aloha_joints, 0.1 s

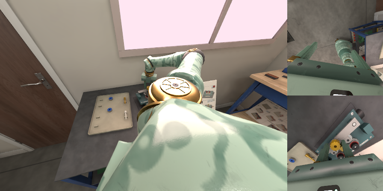R joints 93 109 -110 83 -110 81 -143, 197 -695 111, 1 0 -100, -100 -4 -1, 40. L joints 133 52 -110 88 159 -128 81, 467 334 424, 1 0 -100, 0 -100 0, 110. Torso joints 400. Base. Head -74 42. Camera 68 -81 593, 20 -71 -67, -96 -27 0
[2.330, 0.902, -1.914, 1.531, 2.773, -2.242, 1.405, 1.00, 1.625, 1.909, -1.923, 1.441, -1.912, 1.416, -2.502, 0.37, 0.400, 0.000, 0.000, 0.000, -1.300, 0.739]

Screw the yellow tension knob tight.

[2.330, 0.903, -1.914, 1.532, 2.773, -2.242, 1.405, 1.00, 1.593, 1.905, -1.906, 1.444, -1.896, 1.399, -2.681, 0.37, 0.400, 0.000, 0.000, 0.000, -1.299, 0.739]
